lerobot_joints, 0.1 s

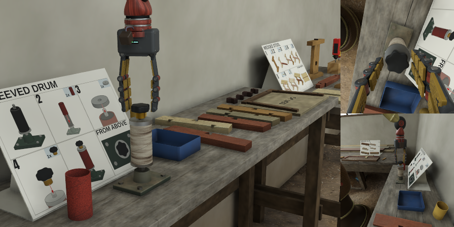R joints -25 33 25 73 0 49 88, 644 290 214, 0 0 -100, 89 46 0, 57. Torso joints 311. Camera -155 1088 475, 64 -73 -25, -75 -66 -1
{"j1.pos": -25.2, "j2.pos": 32.7, "j3.pos": 25.0, "j4.pos": 73.1, "j5.pos": 0.2, "j6.pos": 49.0, "j7.pos": 87.5, "grip.pos": 43, "t1.pos": 310.8}

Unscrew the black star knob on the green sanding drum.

{"j1.pos": -25.2, "j2.pos": 32.8, "j3.pos": 24.9, "j4.pos": 73.0, "j5.pos": 0.3, "j6.pos": 49.1, "j7.pos": 116.4, "grip.pos": 43, "t1.pos": 310.8}
